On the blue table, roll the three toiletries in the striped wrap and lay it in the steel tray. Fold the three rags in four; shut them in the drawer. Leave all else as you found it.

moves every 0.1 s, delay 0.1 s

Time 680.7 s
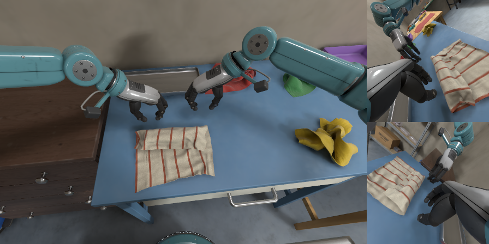C554 R516599338498600500400498501034t515522625i521571625m504571625e597557298 L476601329500600502404501473022t516470623i521434625m505431625e396531285 E494554

hold
Lt500502500i500499500 B499500500
B491500501
B477500501
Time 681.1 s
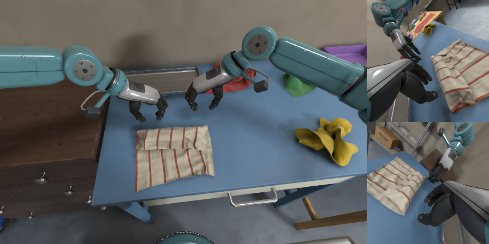C554 R516600338498600499400498501034t515522625i521571625m504571625e597557298 L476601329500600502404501473030t515476624i521431625m505430626e396531285 E494554

B468500502
B470501502
B483501501
hold
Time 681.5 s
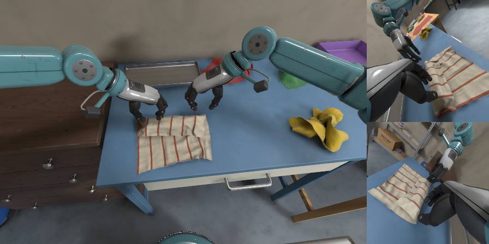C554 R515599338498600500400498501034t515522625i521571625m504571625e597557300 L476601329500600502404501473030t515476624i521431625m505430626e396531287 E494554

hold
hold
hold
hold
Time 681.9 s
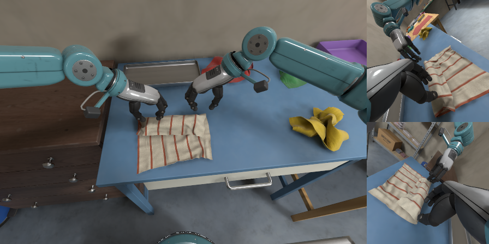C554 R516599338498600500400498501034t515522625i521571625m504571625e597557298 L476601329500600502404501473030t515476624i521431625m505430626e396531285 E494554

hold
R499501493500501500500 L500500493t500502500i500498500m500499500
R498501485501502500500 L499500486500499500500
R498502477501503499500 L498500477
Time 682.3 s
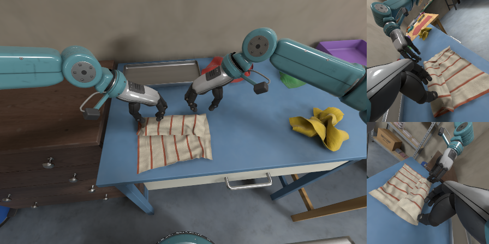C554 R515600336498600500400498502034t515522625i521571625m504571625e597557297 L476601327500600502404501473031t515476624i521430625m504430626e395530285 E494554

R498503471501504499500 L498501471500498500500
R497504468501504500500 L498502469
R497506469502504500500 L499504469500498500500e492492492
R497510470 L500508471e494495494
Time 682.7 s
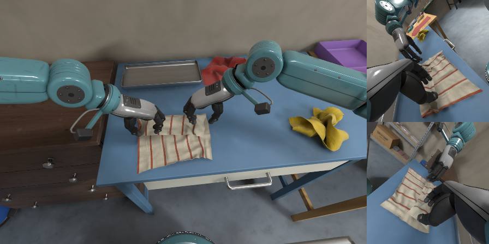C554 R514601324499600502400499507034t515522625i521571625m504571625e603558294 L475602315500600502404501471033t515477624i521429625m504429626e391527281 E494554

R497513471500502500500 L501512471500498500500
R498514472 L502514471500498500500
R498515473500501500500 L502514473
R498513478500501500500 L502511478500499500500
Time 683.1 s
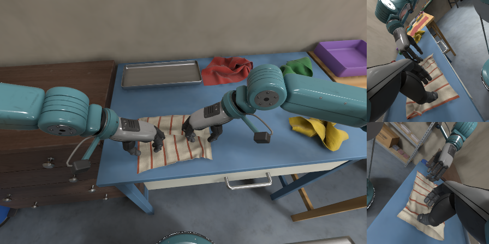C554 R513607312500600503401499510034t515522625i521571625m504571625e606561290 L475607303500600503405501468033t515477624i521429625m504429626e388529279 E494554

R498509484500501500500 L501508484500499500500
R499504491 L500505491
hold
L500500500
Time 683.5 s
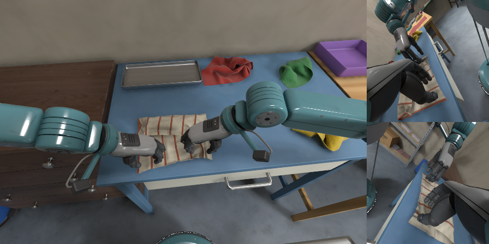C554 R512610306500600503401499511034t515522625i521571625m504571625e607564288 L475610297500600503406501467033t515477624i521429625m504429626e386534277 E494554

hold
R500501501 L500500501
R500502501 L500502501
R501505501 L500504502500501500500
R501507501 L500507502
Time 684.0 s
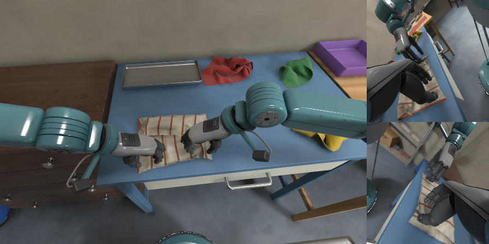C554 R512610306500600503401499511034t515522625i521571625m504571625e607564288 L475610297500600503406501467033t515477624i521429625m504429626e386534277 E494554

R501509501 L500509503500502500500
R501509501 L499509503500502500500
R501508501 L499508502
R500506501 L500506501500501500500
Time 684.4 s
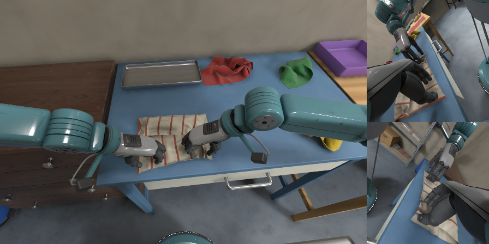C554 R513614306500600503401499511034t515522625i521571625m504571625e607565287 L475614299500600503405501469033t515477624i521429625m504429626e387536278 E494554

R500505500 L500505501
R500504500 L500504500
R500503500 L500503500
Rt500501500 L500502500
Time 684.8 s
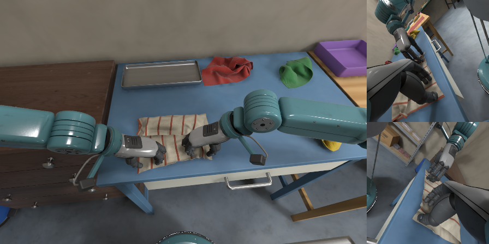C554 R513616307500600503401499511034t515522625i521571625m504571625e607566287 L475616299500600503405501470033t514477624i521429625m504429626e388537279 E494554

hold
Lt501500500
hold
Rt500504500i500498500m500498500 L500502500t501497500i500502500m500504499
R499503500t500506500i500496500m500495500 L501502500t501495500i500505500m500506499
Ri500496500 L502503500
R498504501t500506499i500496500m500495500 Lt500495500i500505500m500504500
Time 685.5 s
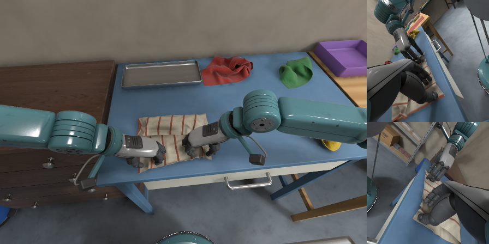C554 R513616307500600503401500511030t515523625i521568625m504568625e606566287 L476616299500600503405501470027t515475624i521432625m505434625e388537279 E494554

R498504501t500507499i500496500m500495500 L501503501i500505500m500504500
R498503501i500496500m500495500 L502503501t500495500i500505500m500504500
R498503500t500505500i500495500m500495500 L502503501t501495500i500505500m500504500
R498503500t500504500i500495500m500495500 L501503501t501495500i500505500m500504500
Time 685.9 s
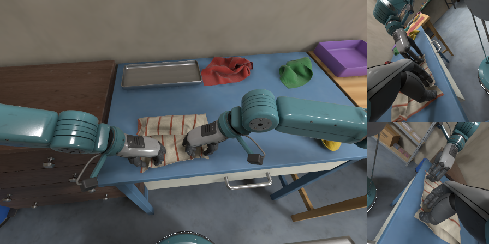C554 R512616307500600503401499511019t515528624i521564625m504562625e606567287 L477616299500600503405501470019t514472624i521437626m505438625e389537280 E494554

R498503500t501504500i500495500m500495500 L501503501t501495500i500506500m500504500
R498504500t501505500i500494500m500495500 L501503501t500495500i500506500m500504500
R498504500t501505500i500494500m500495500 L501503501t500495500i500507499m500504500
R499504500t500505500i500494500m500495500 L501503501t500495500i500507499m500504500
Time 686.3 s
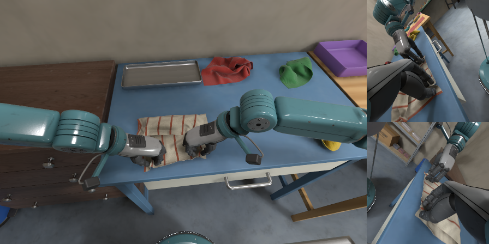C554 R511616307499600503401499511011t515532625i521559626m504556625e605567288 L477616300500600503405501470008t515466625i521442626m505443625e389538280 E494554

R499504500t500505500i500493500m500495500 L501503501t500495500i500505499m500504500
Rt500505500i500493499m500495500 Lt500495500i500501499m500504500
R501504500t500505500i500492498m500495500 Lt500495500m500505500
Rt500506500i500496499 L499503500t500494500m500505500
